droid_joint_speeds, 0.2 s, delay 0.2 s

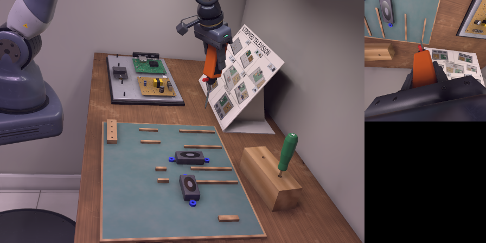R joints 30 32 72 14 59 -40, 564 -232 263, 36 4 -93, -9 100 0, 42. Torso joints 523. Base. Camera -112 -1053 635, 51 71 -48, 85 -51 14

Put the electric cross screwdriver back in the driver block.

[0.31, 0.57, -1.07, -0.06, 0.51, 0.18, 0.71, 0.000, 0.000, 0.000, 0.00]
